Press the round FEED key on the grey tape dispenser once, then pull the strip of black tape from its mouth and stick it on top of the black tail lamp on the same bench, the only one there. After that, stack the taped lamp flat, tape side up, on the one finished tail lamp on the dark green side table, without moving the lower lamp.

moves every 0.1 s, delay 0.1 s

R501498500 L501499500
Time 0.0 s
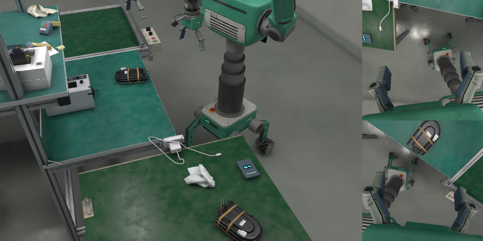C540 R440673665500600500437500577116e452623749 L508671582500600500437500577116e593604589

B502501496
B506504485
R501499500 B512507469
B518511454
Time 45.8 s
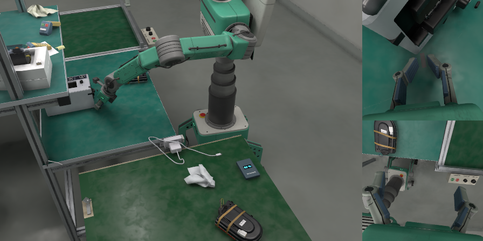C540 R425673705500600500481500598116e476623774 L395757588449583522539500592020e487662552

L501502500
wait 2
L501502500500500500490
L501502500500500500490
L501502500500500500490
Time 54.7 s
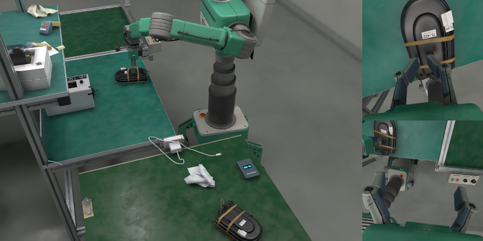C540 R425673705500600500481500598116e476623774 L433743649491600499487500599017e479652585

L501511500
L501509499
L501504499
hold
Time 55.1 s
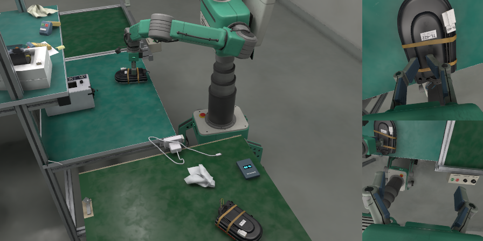C540 R426673705500600500481500598116e476623774 L432747649491600500487499599017e479653586

hold
hold
L501493499499500499540
L500485502500500497540
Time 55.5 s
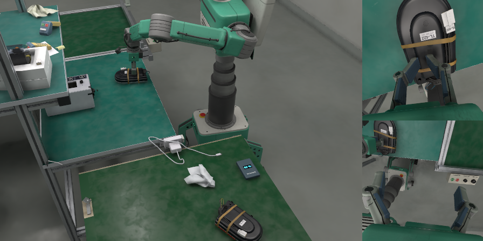C540 R425673705500600500481500598116e476623773 L432747649491600500487499599016e479654586

L497484508501501495540e497507507
L496489512501500493540e495514511
L498496509500500494540
L500498503500500498540
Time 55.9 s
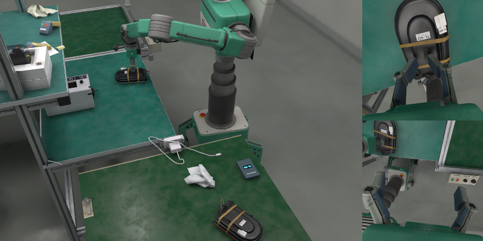C540 R425673705500600500481500598116e476623773 L431742653499600500487500599042e478656589

L502498500500500500540
L502497499500500500540
L501498499500500500540
L500499499500500500540
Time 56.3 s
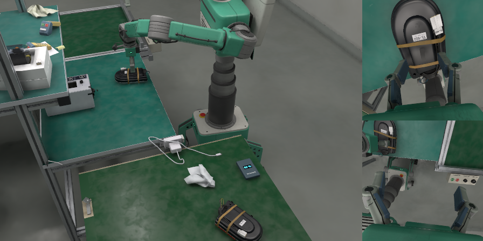C540 R425673705500600500481500598116e476623773 L431742653500600500488500599075e478656589

L501499499500500500529
hold
hold
hold
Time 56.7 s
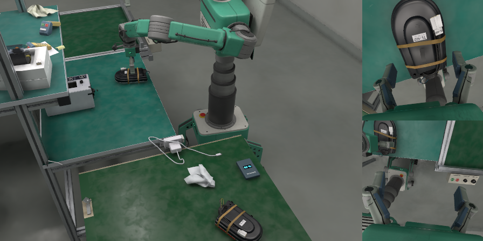C540 R425673705500600500481500598116e476623773 L431742653501600500488500599107e478656589

L501509499
L500520499
L501527500
L501526500500500501500e496519504
